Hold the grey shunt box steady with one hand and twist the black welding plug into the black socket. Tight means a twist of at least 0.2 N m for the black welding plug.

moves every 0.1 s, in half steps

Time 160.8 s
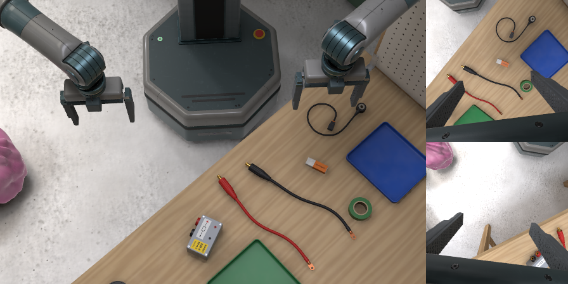C566 R430872428500600500600500505128e371809491 L564853429500600500600500505128e619790495

R500498503 L500498503500500500460
R512494492498512496500 L493498499502494501460
R528488471494530488500 L483496496505486507460
R550482448492556475500 L468494489510476510460
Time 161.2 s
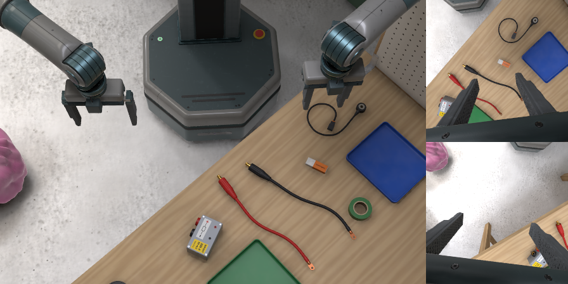C566 R432871426503600498600496495128e372809490 L563853428498600501600502509057e618790494

R569476427492578465500 L457494483513468516500
R583472413494590457500 L448496478516462515500
R588468407498596452500 L445496479517458517500
R590466405504596447500 L444498477520456516500
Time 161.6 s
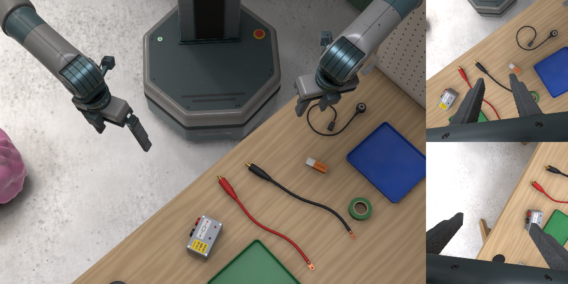C566 R444867413521597491586477454128e377812487 L556852425490599508596508528048e612791489

R591464407509596445500 L444498477520456516500
R591464407515594443500 L444502477521458515500
R591462404521592440500 L445504476523458513500
R590462405526588436500 L448506476526458513500
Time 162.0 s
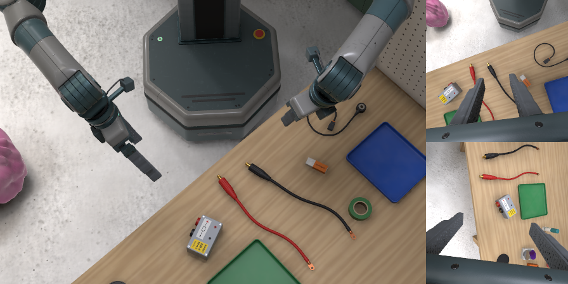C566 R461861396546587480532463413128e385816483 L545853420476596518583510555048e602794484

R590462405530584434500 L448508476526460513500
R590460405534580432500 L448510476527460511500
R588460407538576431500 L448512476528460510500
R578464417537566435500 L455512479526464509500
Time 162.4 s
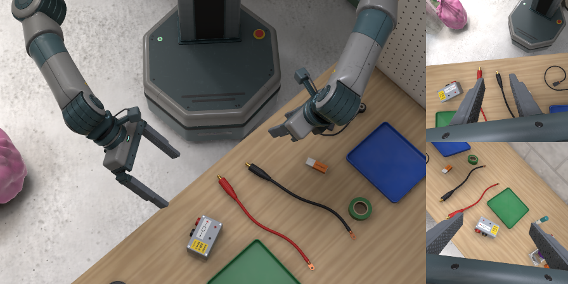C566 R475855380565571471478481404128e396820478 L537855415465590526568505573048e590797479

R564468431531554446500 L464512484521472506500
R543476453523536462500 L476510491515480504500
hold
R511492493
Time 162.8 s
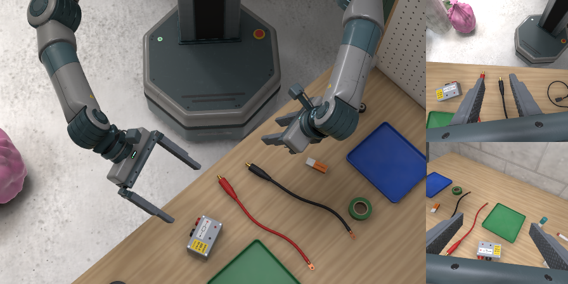C566 R482852372572561466458500409128e405821476 L533857413460587530559500581048e580799477

hold
hold
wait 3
R501496506 L501496506
R501494508 L501494508
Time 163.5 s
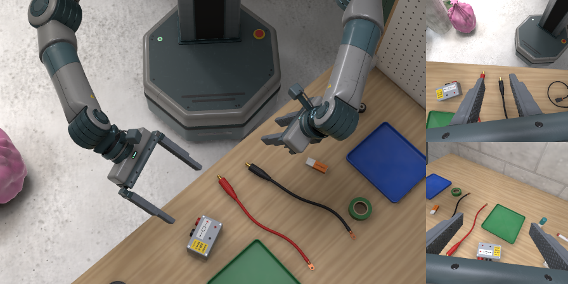C566 R482852372572560466457500410128e406822475 L533857413460587530559500581048e580799477

hold
L501496508
hold
hold
